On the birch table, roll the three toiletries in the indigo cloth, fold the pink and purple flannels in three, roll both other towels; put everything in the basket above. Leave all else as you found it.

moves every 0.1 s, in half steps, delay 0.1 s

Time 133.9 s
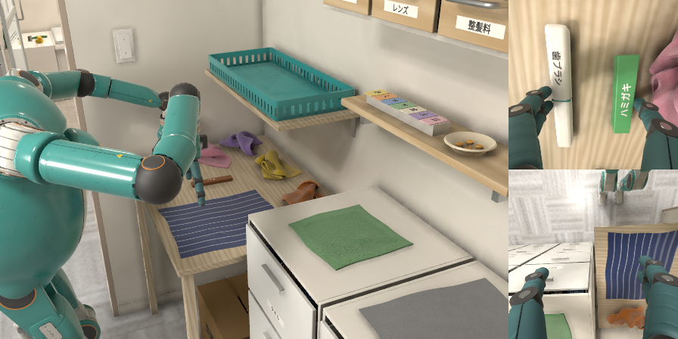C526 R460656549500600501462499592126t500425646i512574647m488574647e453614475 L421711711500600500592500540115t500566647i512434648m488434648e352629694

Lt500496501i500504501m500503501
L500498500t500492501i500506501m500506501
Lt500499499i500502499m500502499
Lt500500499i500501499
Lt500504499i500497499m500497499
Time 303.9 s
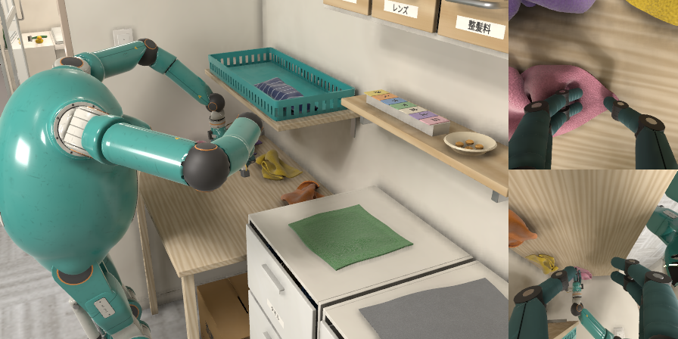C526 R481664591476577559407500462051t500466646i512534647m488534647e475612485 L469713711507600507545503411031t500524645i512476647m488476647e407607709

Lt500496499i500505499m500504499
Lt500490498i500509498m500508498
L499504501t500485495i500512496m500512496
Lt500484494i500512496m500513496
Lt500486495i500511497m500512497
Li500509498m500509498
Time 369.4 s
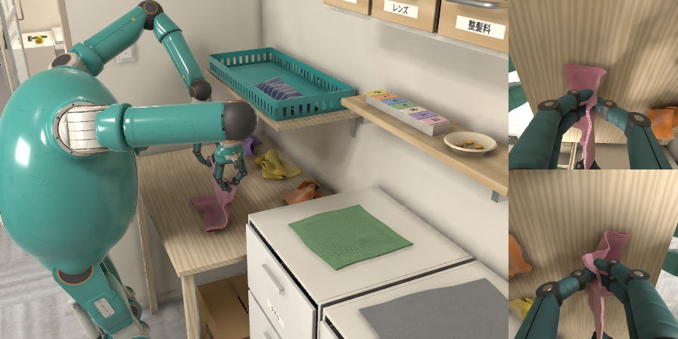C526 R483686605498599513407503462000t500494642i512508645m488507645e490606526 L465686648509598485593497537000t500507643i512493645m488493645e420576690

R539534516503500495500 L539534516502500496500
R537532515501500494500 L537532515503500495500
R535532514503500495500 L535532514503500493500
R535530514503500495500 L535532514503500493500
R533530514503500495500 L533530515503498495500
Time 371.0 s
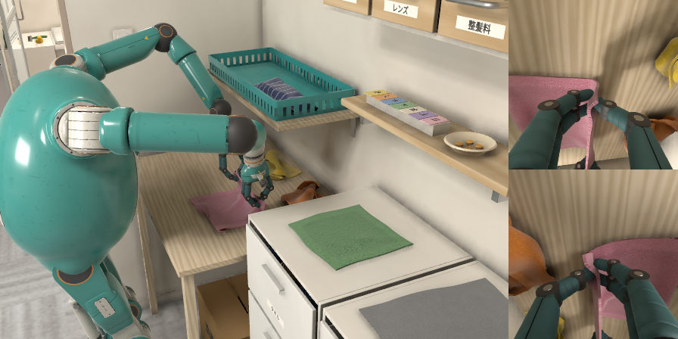C526 R501702612508598517408514463000t500494642i512508645m488507645e490616533 L483702655519598489592486537000t500507643i512493645m488493645e427591687

R510504502502500492500 L509506504503500493500
R515508505504500491500 L516508503504500491500e503510499
R522512506503500493500 L523512507504500491500e500522509
R525512508502500492500 L526514510504498491500e500526509
R527512508502498490500 L525514512504498491500
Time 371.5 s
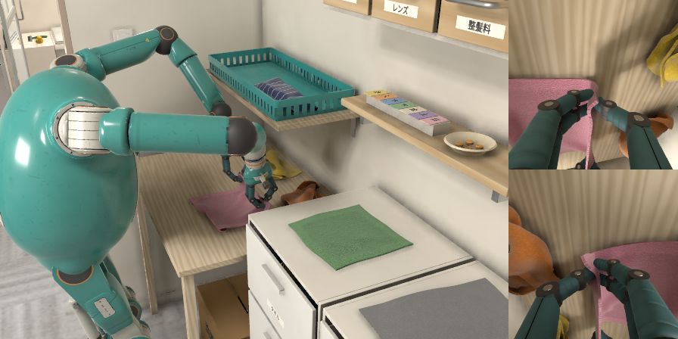C526 R506705614515597519409521463000t500494642i512508645m488507645e490617535 L488705657526596493590478537000t500507643i512493645m488493645e428595687

R531510510504498491500 L530510512502500490500
R531516510504500491500 L530514512502500492500
R525514512504500491500 L528514511503500493500
R523510508502500492500 L523508508504500491500e504514497
R514504504503500495500 L511504505
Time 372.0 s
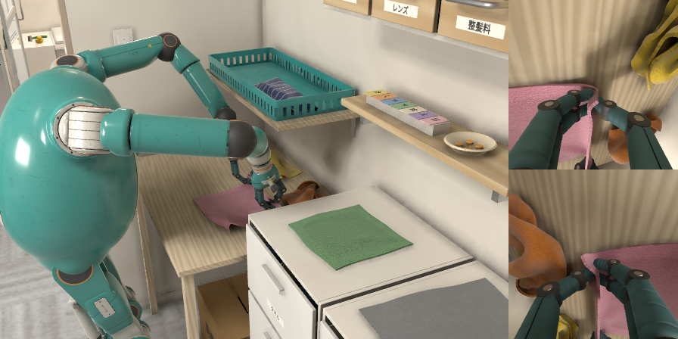C526 R514708617523595522412530463000t500494643i512508645m488507645e489620537 L496708660534594496588470536000t500507643i512493645m488493645e430599686

L503502504
hold
hold
hold
R491490496 L493490497503500499500e495492506
R482480491500500496500 L484478492505498498500e489486515
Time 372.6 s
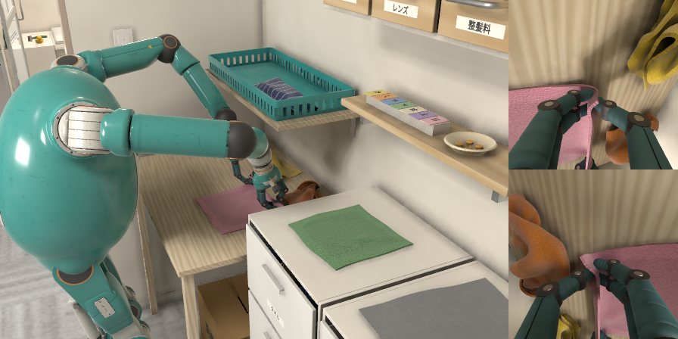C526 R514708617524594523412531464000t500494643i512508645m488506645e489620536 L496708660535594496588469536000t500507643i512493645m488493645e429599687

R475474488 L475472488506498496500
R467478486502502496500 L467476486
R467484485503502495500 L466484484504500495500
R467492485503500493500 L464494483505500494500
R468496483503500493500 L464498483503500493500
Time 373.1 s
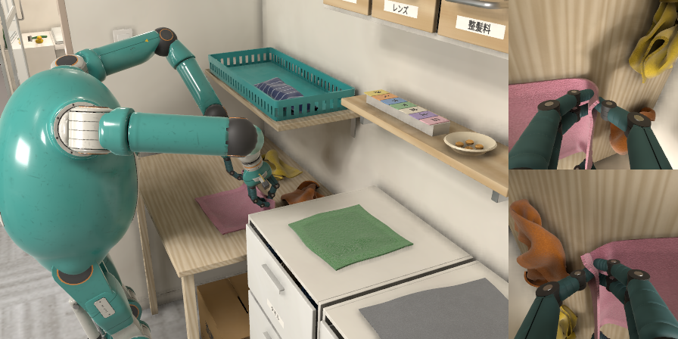C526 R506702613529593524414536465000t500494643i512508645m488506645e490616530 L488702657539592501586464535000t500507643i512493645m488494645e426595690

R468498483503500493500 L467498482502500492500m500508497
R470504484504500491500 L468504483504500491500
R473512483502500490500 L470510484504500491500e496520509
R476516484502498492500 L474516485503500493500t500489495
R480520486503498493500 L476520486503500493500
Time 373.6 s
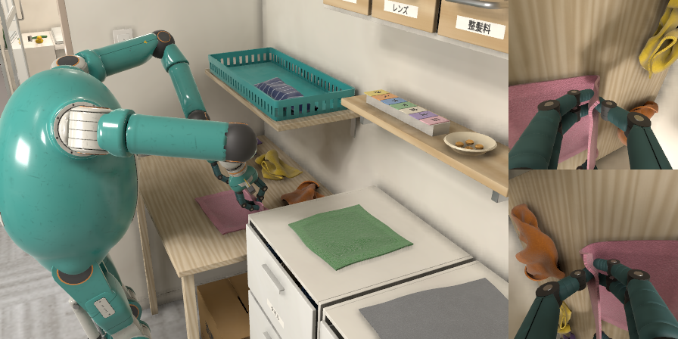C526 R499703609536589527417544466000t500494643i512508645m488506645e489618526 L480703652545589504583456534000t500507643i512493645m488494645e424598694

R480524486503500495500 L476524486502500492500
R480524486503500495500 L477524487
R485522490 L483522490502500496500m500509496
R488518492502500496500 L488518492502500496500
R494510495 L493510497501500498500
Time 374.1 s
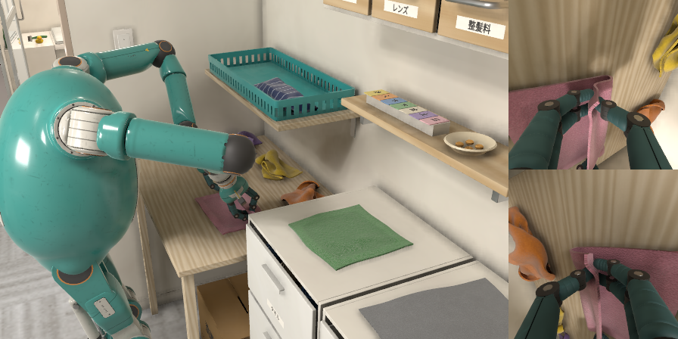C526 R493709605540587530419549467000t500494643i512508645m488506645e488625523 L474709648551586506580451533000t500507643i512493645m488494645e423609696

hold
hold
hold
L500502500
Rt500510496
R500500500497500501500t500506498i500494498m500496498 L498500499t500493497i500506498m500506498
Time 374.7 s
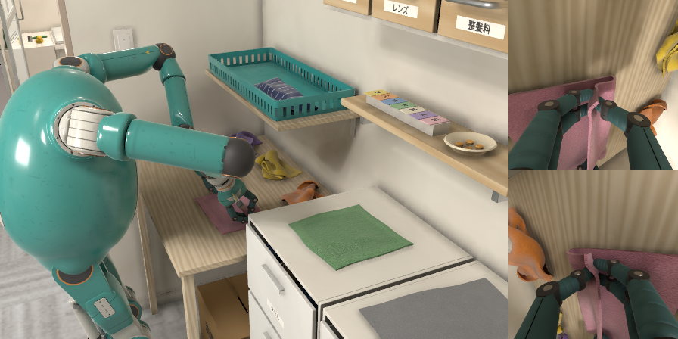C526 R493710605541586530420550467000t500494643i512508645m488506645e488626523 L473710648551586506580450533000t500507643i512493645m488494645e423609696

Rt500497501i500501500m500503501 L498498499501500503500t500502500i500498500m500498500
R498498499499502502500t500491502i500505501m500507501 L496496498501498503500t500508502i500494502m500493502
R495498497498502504500t500489503i500506502m500508502 L495496497501498503500t500509502i500493502m500492502e505488494
R495496497496500503500t500488502i500509501m500510501 L493496497500500504500t500511502i500490502m500489502
R492496498496500503500t500494501i500506501m500506501 L493496497500500504500t500505500i500495500m500495500
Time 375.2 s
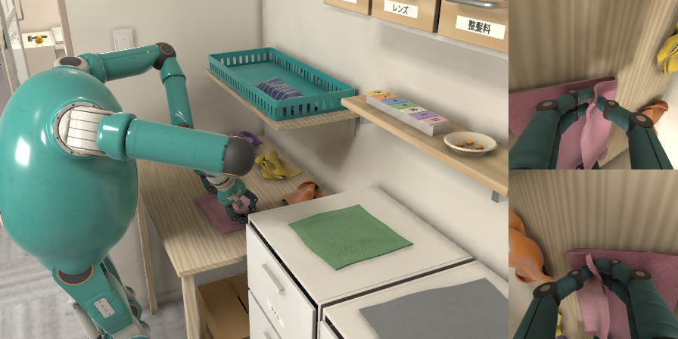C526 R492709605540587528419548467010t500486645i512513646m488513646e488624524 L472709648549587507581452533009t500514645i512488647m488488647e424607694

R488496497497500505500t500494500i500506500m500506500 L488496497499498506500t500506500i500493500m500494500
R486492496497500507500t500497500 L487492494498498508500t500503500i500497500m500497500
R487488494497500507500t500495500i500505500m500505500 L487488494498500508500t500506500i500494500m500494500
R489486495496500509500t500496500i500504500m500504500 L489486495498500510500
R497480501493502514500 L498480499497498516500
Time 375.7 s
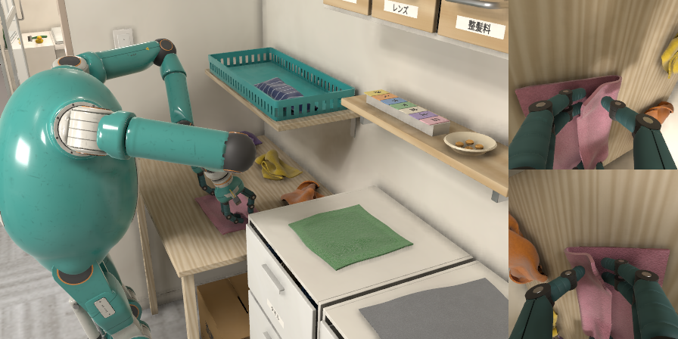C526 R489707603535590525416542465025t500478646i512521647m488521647e489621524 L469707646543590506584458534025t500522645i512480647m488480647e424603694

R508474506490502517500 L509476500497498521500i500498500
R516474512489502519500 L517476501496500522500e515446469
R521480517488502521500 L523480502495498524500e515454467
R528494520486500520500 L533492505495498524500e517480473
R532510522487500518500 L537510506495500524500e520508476
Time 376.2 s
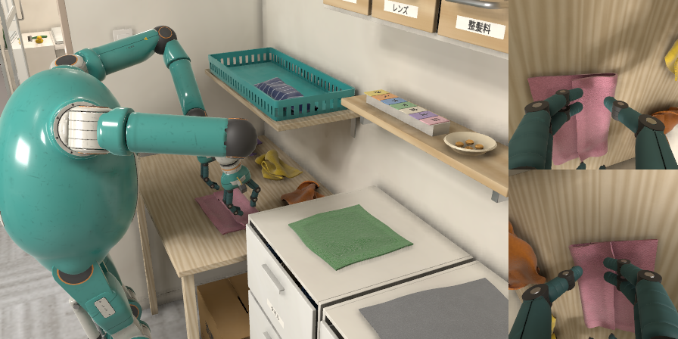C526 R491702605521596516410525464030t500476646i512523647m488523647e490615528 L472702647527596504589474537030t500524645i512477647m488477647e427593688

R533516520487502518500 L536516508496500522500e518526484
R529510518490502517500 L530512507495498520500e511530490
R513508510494500513500 L514510502496500514500
R503502504
L498500499500500500500
